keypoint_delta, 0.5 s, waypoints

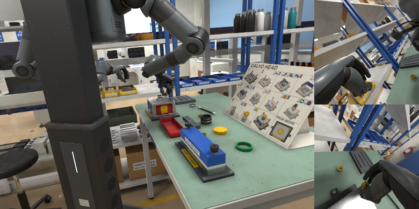R 31 268 1193, 0 100 -1, 72 1 69, 27, tips 17 25 123, 26 69 125, 6 69 125, -13 41 66. L -218 170 1245, 28 82 50, -37 57 -73, 12, tips 16 -32 123, 25 -61 124, 6 -61 125, -13 -40 67. Base. Camera 377, -2 28 96, 100 8 0

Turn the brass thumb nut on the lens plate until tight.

R498500497547500483454500517t500500500i500500500m500500500r500500500 Lt500500500i500500500m500500500r500500500 B500500500
